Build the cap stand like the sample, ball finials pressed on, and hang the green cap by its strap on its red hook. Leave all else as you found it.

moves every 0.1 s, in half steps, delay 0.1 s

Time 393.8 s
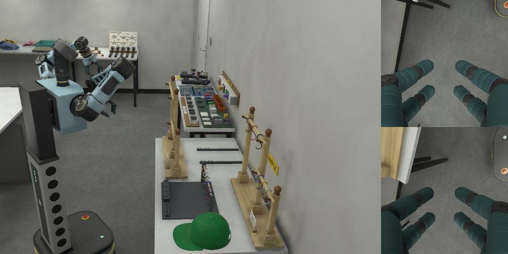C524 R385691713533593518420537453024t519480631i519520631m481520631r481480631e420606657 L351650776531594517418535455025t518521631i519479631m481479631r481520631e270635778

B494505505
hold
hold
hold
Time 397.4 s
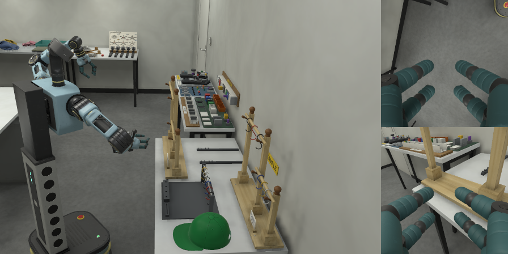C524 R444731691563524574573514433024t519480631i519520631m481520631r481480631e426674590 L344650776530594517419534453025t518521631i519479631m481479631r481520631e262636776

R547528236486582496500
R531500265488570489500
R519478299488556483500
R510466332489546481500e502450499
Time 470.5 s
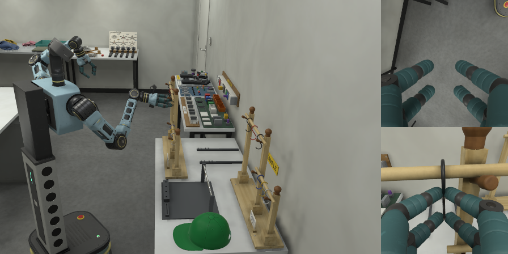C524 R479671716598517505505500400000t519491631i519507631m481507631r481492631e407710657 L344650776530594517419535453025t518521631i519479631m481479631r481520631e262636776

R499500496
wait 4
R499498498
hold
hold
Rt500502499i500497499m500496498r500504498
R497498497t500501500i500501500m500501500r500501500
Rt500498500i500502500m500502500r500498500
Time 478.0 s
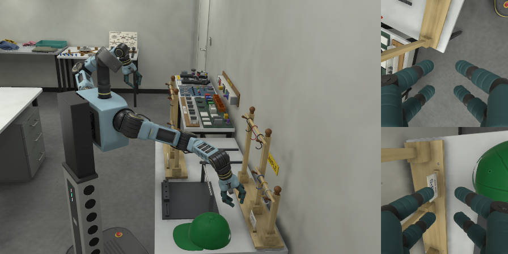C524 R559716540539592503408540495024t519480631i519520631m481520631r481480631e504679604 L424650735531594514415535460025t518521631i519479631m481479631r481520631e342636742

R521578505495498542500
R519580506495498542500
R517586507495500540500
R516590505495500535500
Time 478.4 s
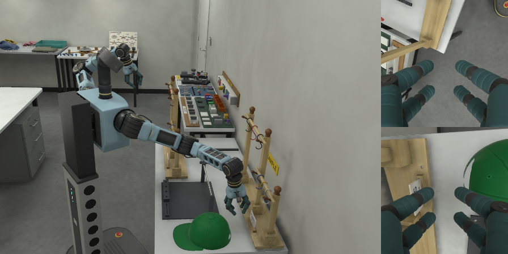C524 R563729540518598502402518494024t519480631i519520631m481520631r481480631e505681598 L425650735531594515415534460025t518521631i519479631m481479631r481520631e342636742

R511586502498500524500
R505570502498500513500
R501544502
R498520501500500500500
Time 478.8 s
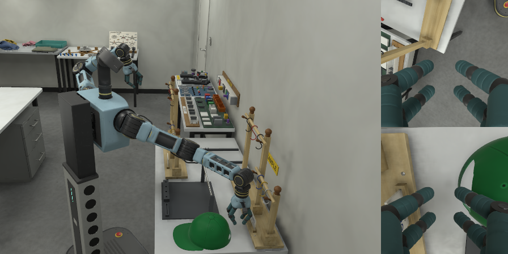C524 R565743541501600500400501493024t519480631i519520631m481520631r481480631e505682588 L425650734531594515415534460025t518521631i519479631m481479631r481520631e342636742

hold
hold
hold
R494516500
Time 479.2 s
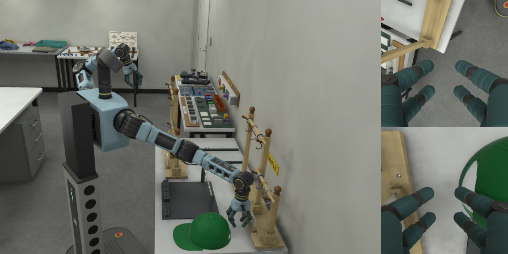C524 R565746541500600500400500493024t519480631i519520631m481520631r481480631e505683587 L425650735531594515415534460025t518521631i519479631m481479631r481520631e342636742

R490532501
R484546501
R477550501
R470542500
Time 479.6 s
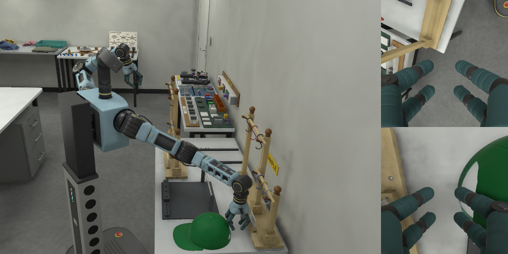C524 R564751541500600500400500493024t519480631i519520631m481520631r481480631e504685587 L425650735531594515415534460025t518521631i519479631m481479631r481520631e342636742

R466532499
R470526498
R476526498
R485526499
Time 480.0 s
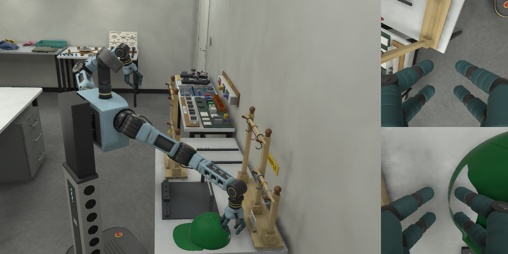C524 R559757541501600500400501493024t519480631i519520631m481520631r481480631e502689590 L425650735531594515415534460025t518521631i519479631m481479631r481520631e342636742

R489526499
R494518500
hold
hold
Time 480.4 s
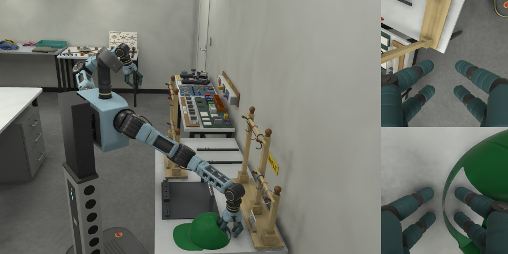C524 R557761541500600500400500493024t519480631i519520631m481520631r481480631e501690590 L425650735531594515415534460025t518521631i519479631m481479631r481520631e342636742

hold
Rt500505500i500495500m500495500r500506500
hold
Ri500495500m500495500r500506500
Rt500505500i500495500m500495500r500506500
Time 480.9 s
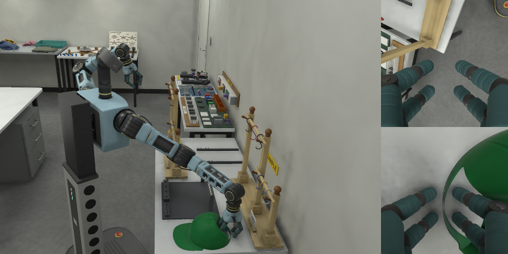C524 R557761541500600500400500493016t519484631i519516631m481516631r481485631e500691590 L425650735531594515415534460025t518521631i519479631m481479631r481520631e342636742

Rt500505500i500495500m500495500r500506500
Ri500495500m500495500r500506500
Rt500505500i500495500m500495500r500506500
Rt500505500i500495500m500495500r500506500
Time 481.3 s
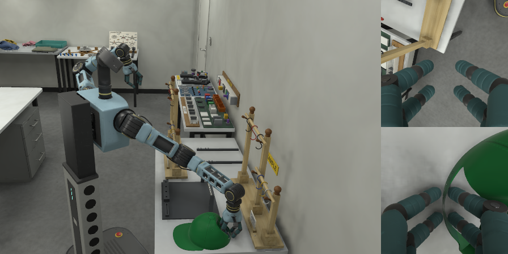C524 R557761541500600500400500493006t519489631i519511631m481511631r481491631e500691590 L425650735531594515415534460025t518521631i519479631m481479631r481520631e342636742

Rt500505500i500495500m500495500r500506500
Rt500505500i500495500m500494500r500507499
Rt500506500i500494500m500493499
Rt500507499i500493499m500492498
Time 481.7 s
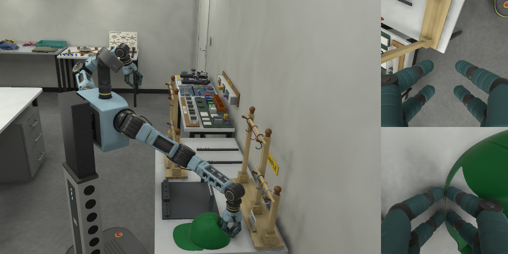C524 R557761541500600500400501493000t519493632i519509632m481509633r481494633e500691590 L424650735531594515415534460025t518521631i519479631m481479631r481520631e342636742

Rt500505497i500492496m500491496r500509496
Rt500512494i500482491m500481491r500520491
Rt500518490i500473485m500473485r500528484
Rt500520490i500471484m500470483r500530482
R497498499
R493484498500500494500
R487464498501500485500e492508539
R480442498500500477500i500472483m500471483
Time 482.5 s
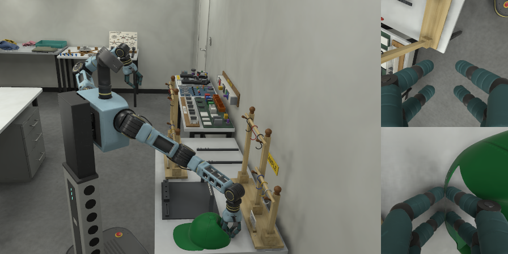C524 R557760541501600500400501493000t519493632i519508633m481509633r481494633e500691590 L425650735531594515415534460025t518521631i519479631m481479631r481520631e342636742

R474428498501500472500t500520489
R468412498501504466500
R461400497502506463500
R454384497501510460500
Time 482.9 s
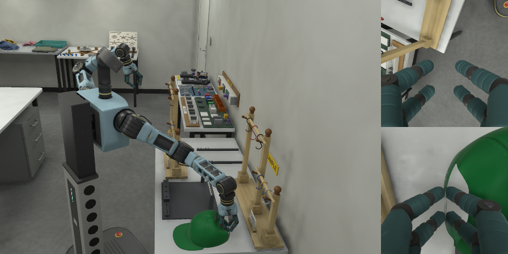C524 R554750540516599501402516494000t519493632i519508632m481509633r481494633e499691600 L425650735531594515415534460025t518521631i519479631m481479631r481520631e342636742

R448374497501514460500
R446368495500516458500
R447364495498518458500
R456362494497520461500e508450542
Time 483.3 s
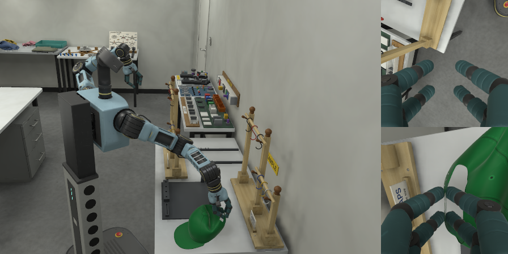C524 R547730540539592499408539500000t518493632i519508632m481508633r481494633e498687611 L425650735531594515415534460025t518521631i519479631m481479631r481520631e342636742

R462360494498522463500e513434538
R470360491496524465500e514432533
R475358489495528466500
R480358490493528468500
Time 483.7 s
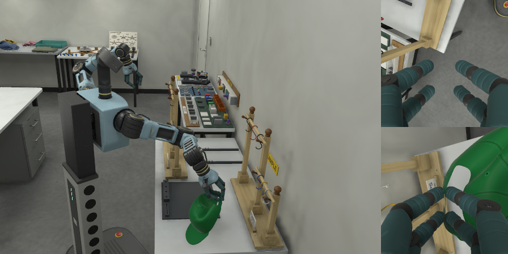C524 R541707539558581491420559510000t518493632i519508632m481508633r481494633e500678618 L424650735531594515415534460025t518521631i519479631m481479631r481520631e342636742

R484358491493530468500
R486358490493530468500
R487362487493530468500
R488382489495524472500
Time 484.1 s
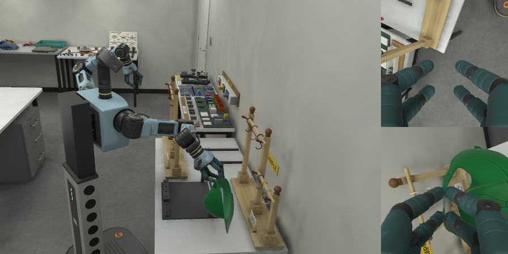C524 R539683537569569477434573519000t518493632i519508632m481508633r481494633e500669622 L424650735531594515415534460025t518521631i519479631m481479631r481520631e342636742

R491406493495520479500
R494442494497512486500
hold
hold
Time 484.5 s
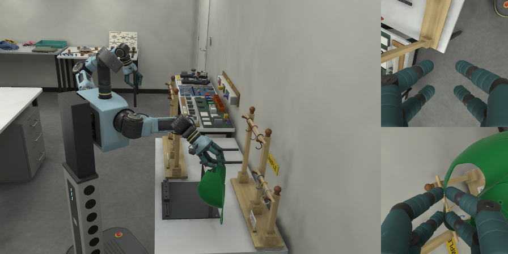C524 R537666536574559466447581524000t518493632i519508632m481508632r481494633e500664624 L424650735531594515415534460025t518521631i519479631m481479631r481520631e342636742

hold
hold
hold
hold
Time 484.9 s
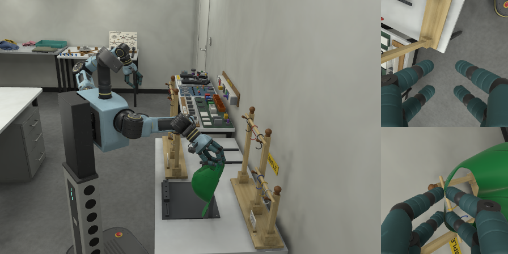C524 R537665536574558466448582524000t518493632i519508632m481508632r481494633e500664624 L424650735531594515415534460025t518521631i519479631m481479631r481520631e342636742

hold
hold
hold
hold
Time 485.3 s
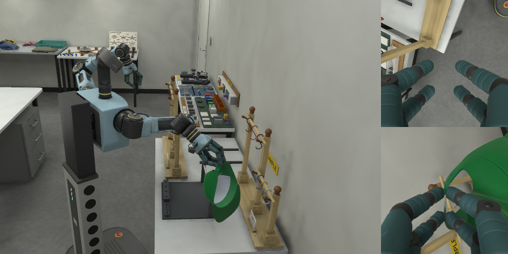C524 R537665536574558466448582524000t518493632i519508632m481508632r481494633e500664624 L424650735531594515415534460025t518521631i519479631m481479631r481520631e342636742

hold
hold
hold
hold
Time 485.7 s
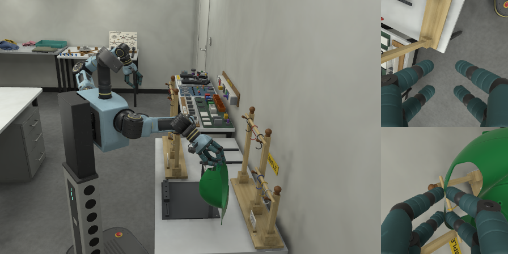C524 R537665536574558466448582524000t518493632i519508632m481508632r481494633e500664624 L424650735531594515415534460025t518521631i519479631m481479631r481520631e342636742

B500501500
B498506501
B494515502
B490525502
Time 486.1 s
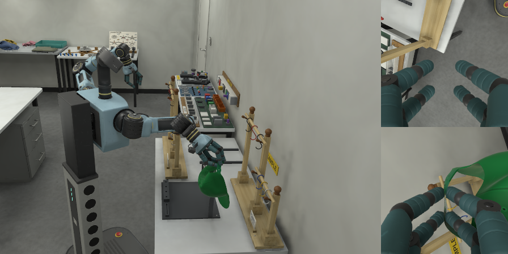C524 R537665536574558466448582524000t518493632i519508632m481508632r481494633e499664624 L424650735531594515415534460025t518521631i519479631m481479631r481520631e341636742

B488534503
B485541505
B482548506
B480554506
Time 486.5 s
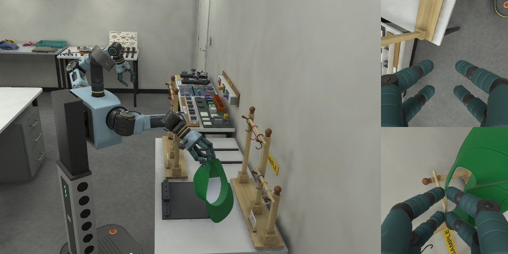C524 R525665545575558467447582524000t518493632i519508632m481508632r481494633e487664633 L410650743531594515415535459025t518521631i519479631m481479631r481520631e328636749

B478558506
B476562506
B476564507
B476566507
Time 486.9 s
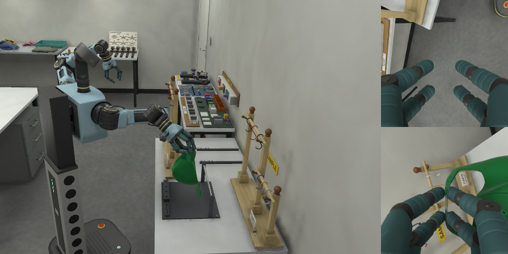C524 R505665561575558468447582523000t518493632i519508632m481508632r481494633e465664648 L386650757531594516416534458025t518521631i519479631m481479631r481520631e303636762

B475565507
B475564507
B477561507
B479557507
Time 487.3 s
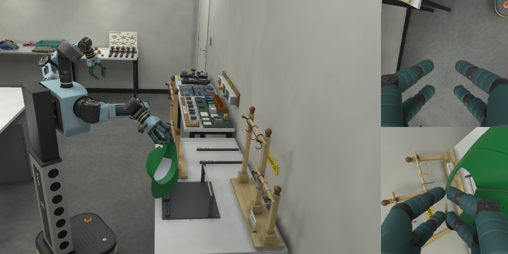C524 R480665580576558469447582521000t518493632i519508632m481508632r481494633e439664665 L357650773530594516417534456025t518521631i519479631m481479631r481520631e275636775

B481552506
B483546505
B485539504
B488531503
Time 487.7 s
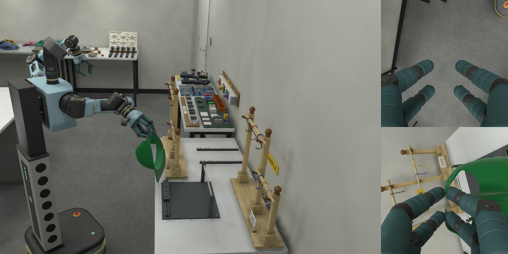C524 R460665594576557471446582520000t518493632i519508632m481508632r481494633e417664679 L334650785530594516418535454025t518521631i519479631m481479631r481520631e252636786

B492522502
B495513501
hold
hold
